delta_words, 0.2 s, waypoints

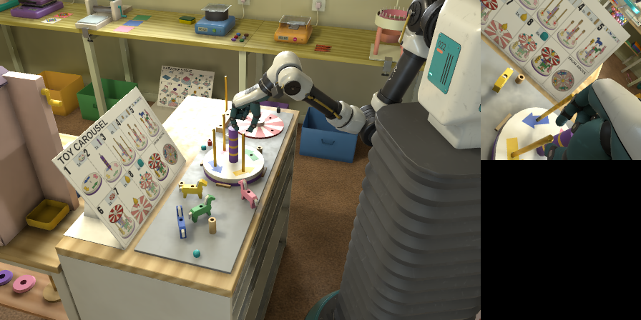R 10 650 1080, -6 100 1, -99 -6 12, 13, tips 15 27 125, 15 67 125, 6 43 74, -10 40 66, -21 39 59. Base. Camera 1652, 0 58 81, 100 0 0

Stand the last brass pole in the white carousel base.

R down 1 tipaway 1 close 1t500500500i500500500m500500499r500500500l499500500 B500499500
